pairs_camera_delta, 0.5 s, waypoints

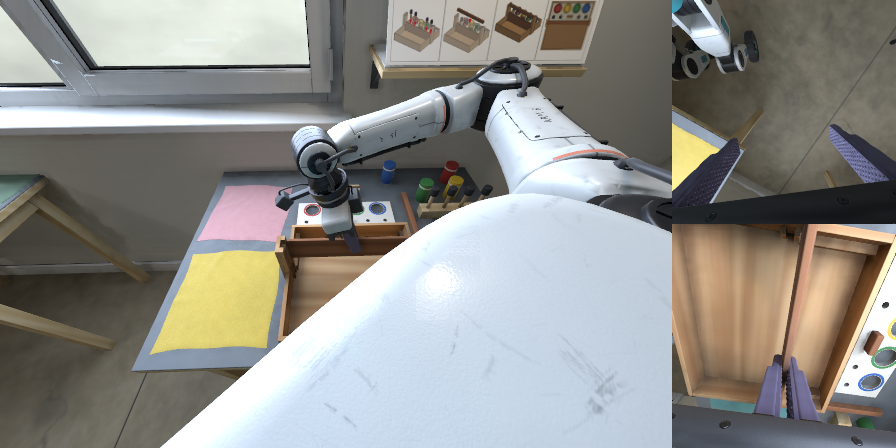R 46 49 526, 30 60 74, -3 -77 64, 7. L -457 280 142, 0 64 77, -74 51 -43, 128. Base. Head -42 50. Camera 551, 0 -64 -77

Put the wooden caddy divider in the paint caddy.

R: position x=+1 y=+11 z=-6 rotation rx=-0.1 ry=+0.0 rz=+0.0 grip=-7 | base forward=+0 left=+0 turn_left=+0.0
